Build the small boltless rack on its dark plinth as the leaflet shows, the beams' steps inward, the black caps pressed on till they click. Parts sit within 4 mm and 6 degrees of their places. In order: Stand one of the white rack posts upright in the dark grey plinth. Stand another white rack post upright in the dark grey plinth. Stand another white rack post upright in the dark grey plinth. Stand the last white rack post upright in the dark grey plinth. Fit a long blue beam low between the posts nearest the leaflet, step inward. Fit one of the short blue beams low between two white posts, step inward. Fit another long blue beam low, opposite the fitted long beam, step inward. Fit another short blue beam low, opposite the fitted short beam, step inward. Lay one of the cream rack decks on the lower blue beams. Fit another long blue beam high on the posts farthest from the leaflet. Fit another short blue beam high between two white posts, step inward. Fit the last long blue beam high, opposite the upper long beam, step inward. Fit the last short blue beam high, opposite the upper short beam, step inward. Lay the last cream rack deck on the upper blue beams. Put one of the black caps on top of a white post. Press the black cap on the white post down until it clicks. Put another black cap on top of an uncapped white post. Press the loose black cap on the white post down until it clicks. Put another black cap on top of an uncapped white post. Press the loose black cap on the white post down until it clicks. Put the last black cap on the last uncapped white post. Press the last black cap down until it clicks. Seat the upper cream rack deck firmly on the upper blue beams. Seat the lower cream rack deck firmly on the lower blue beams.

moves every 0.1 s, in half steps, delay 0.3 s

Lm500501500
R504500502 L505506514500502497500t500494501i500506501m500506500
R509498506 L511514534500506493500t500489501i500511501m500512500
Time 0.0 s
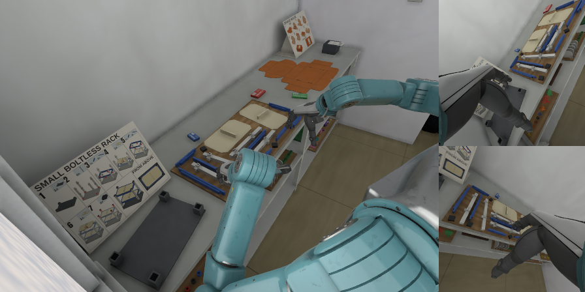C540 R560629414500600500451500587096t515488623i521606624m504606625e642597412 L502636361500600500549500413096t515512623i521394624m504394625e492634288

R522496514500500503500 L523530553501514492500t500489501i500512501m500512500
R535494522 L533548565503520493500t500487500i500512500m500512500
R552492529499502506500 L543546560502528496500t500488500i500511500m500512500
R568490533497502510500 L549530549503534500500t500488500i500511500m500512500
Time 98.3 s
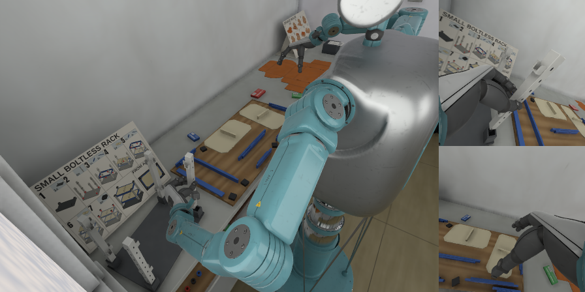C540 R573617522467592477439498579096t515488623i521606624m504606625e677574505 L465655389541534585590499457016t513472626i522442626m504440625e508598298

hold
hold
hold
hold
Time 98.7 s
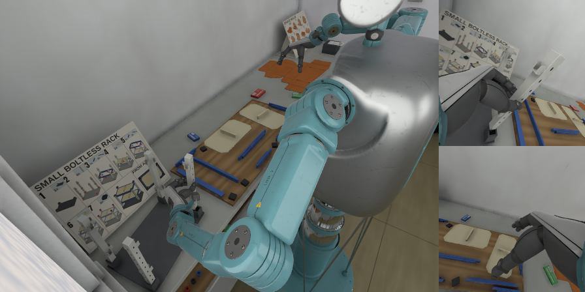C540 R573617522467592477439498579096t515488623i521606624m504606625e677574505 L465655388540534585590500457016t513472626i522442626m504440625e508598298

L500502500499502496500
L500504500497504492500
L498504501497506492500
L498504501498506494500
L498502501499504496500
hold
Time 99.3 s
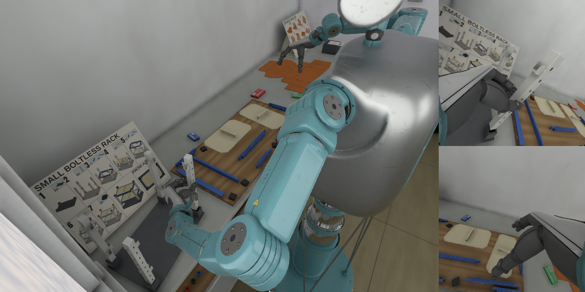C540 R573617522467592477439498579096t515488623i521606624m504606625e677574505 L465656388544533583589495455016t513472626i522442626m504440625e506597299

hold
hold
hold
hold
hold
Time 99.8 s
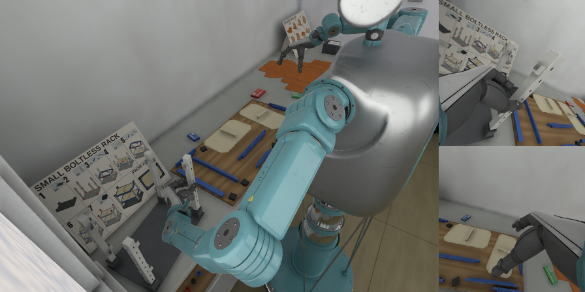C540 R573617522467592477439498579096t515488623i521606624m504606625e677574505 L465656389546533583588493453016t513472626i522442626m504440625e504596300

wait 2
L499502498
L499502498499500498500
L500504500
L502508499
L500510500
L500510500
L500506500
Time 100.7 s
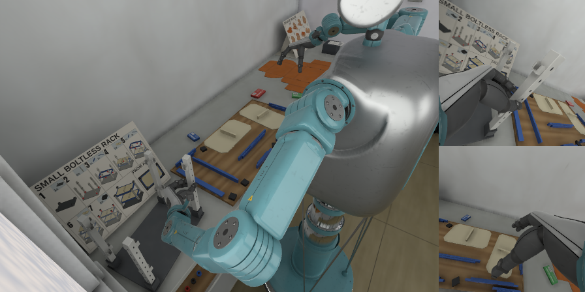C540 R573617522467592477439498579096t515488623i521606624m504606625e677574505 L465657388546533582588493453016t513472626i522442626m504440625e504596301

hold
L500500500
hold
hold
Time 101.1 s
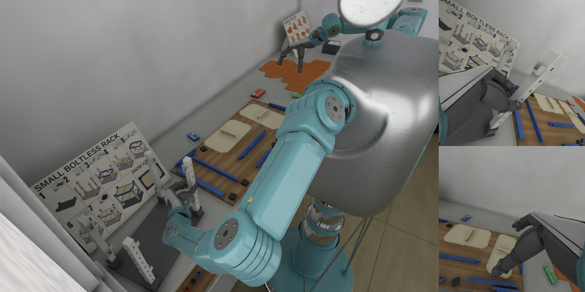C540 R573617522467592477439498579096t515488623i521606624m504606625e677574505 L465659388546533582588493453016t513472626i522442626m504440625e504598301

L500510500
L500522500
L500528500
L500530500
L500526500
L500518500
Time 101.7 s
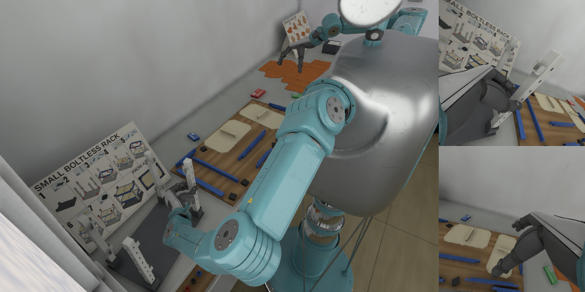C540 R573617522467592477439498579096t515488623i521606624m504606625e677574505 L465662388546533582588493453016t513472626i522442626m504440625e504601302

L500508500
hold
hold
Lt501517498i500488500m500487499
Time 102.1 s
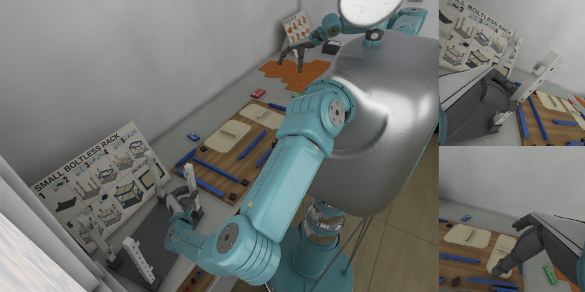C540 R573617522467592477439498579096t515488623i521606624m504606625e677574505 L465666388546532582588493453016t513472626i522442626m504440625e505604304

Lt503520497i499489500m500489498
Lt505519497i499489499m501489497
Lt501506499i500492500m500493501
Lt499493500i500497500m500498502
Lt498488501
